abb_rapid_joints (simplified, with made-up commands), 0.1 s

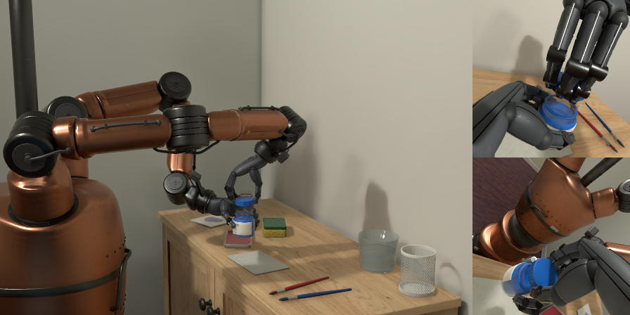R joints 2 82 55 46 -47 109 -129, 495 7 172, 0 0 -100, -99 13 0, 39, tips 12 13 104, 17 65 105, 3 64 105, -10 58 102. L joints 25 66 21 125 -25 -62 32, 495 5 112, 35 -85 -39, -93 -38 -1, 49, tips 13 -8 105, 18 -69 105, 3 -69 105, -11 -69 102. Torso joints 144. Camera 352 -1654 618, 7 98 -20, 100 -7 0
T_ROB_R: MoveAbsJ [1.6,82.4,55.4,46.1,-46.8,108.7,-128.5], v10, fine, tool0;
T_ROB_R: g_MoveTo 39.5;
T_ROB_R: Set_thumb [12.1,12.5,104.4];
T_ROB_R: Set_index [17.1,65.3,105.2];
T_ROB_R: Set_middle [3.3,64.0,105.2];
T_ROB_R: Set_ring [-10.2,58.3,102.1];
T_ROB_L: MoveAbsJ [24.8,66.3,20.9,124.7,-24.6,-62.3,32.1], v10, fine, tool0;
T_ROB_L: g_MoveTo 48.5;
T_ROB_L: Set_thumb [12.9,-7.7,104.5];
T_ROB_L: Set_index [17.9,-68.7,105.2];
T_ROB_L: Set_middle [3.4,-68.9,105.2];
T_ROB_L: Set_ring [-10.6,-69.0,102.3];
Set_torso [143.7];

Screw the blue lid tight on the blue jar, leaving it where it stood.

T_ROB_R: MoveAbsJ [1.8,82.7,55.2,46.3,-46.9,108.1,-128.7], v50, fine, tool0;
T_ROB_R: g_MoveTo 24.6;
T_ROB_R: Set_thumb [13.4,36.5,99.4];
T_ROB_R: Set_index [17.1,50.7,102.5];
T_ROB_R: Set_middle [3.3,55.0,103.4];
T_ROB_R: Set_ring [-10.3,58.2,102.2];
T_ROB_L: MoveAbsJ [24.8,66.3,20.9,124.8,-24.6,-62.3,32.1], v10, fine, tool0;
T_ROB_L: g_MoveTo 33.5;
T_ROB_L: Set_thumb [13.9,-31.2,101.0];
T_ROB_L: Set_index [17.6,-54.4,103.1];
T_ROB_L: Set_middle [3.5,-61.1,104.0];
T_ROB_L: Set_ring [-10.4,-65.9,102.1];
